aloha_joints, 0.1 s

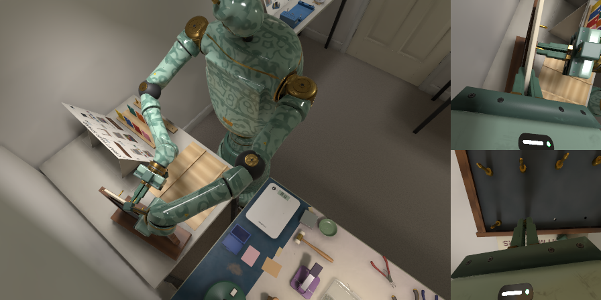R joints 67 13 -86 79 2 -65 98, 657 10 226, 95 19 -24, -23 96 -15, 5. L joints 90 14 -84 33 139 -83 141, 671 98 274, 14 -58 -81, -97 -24 0, 8. Torso joints 377. Base. Camera 668 477 1156, -36 -34 -87, -68 73 0
[1.579, 0.237, -1.469, 0.583, 2.428, -1.444, 2.457, 0.07, 1.163, 0.218, -1.506, 1.376, 0.035, -1.129, 1.719, 0.04, 0.377, 0.000, 0.000, 0.000]

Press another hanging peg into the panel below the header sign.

[1.564, 0.218, -1.468, 0.544, 2.428, -1.449, 2.435, 0.00, 1.173, 0.203, -1.507, 1.337, 0.035, -1.103, 1.713, 0.00, 0.377, 0.000, 0.000, 0.000]
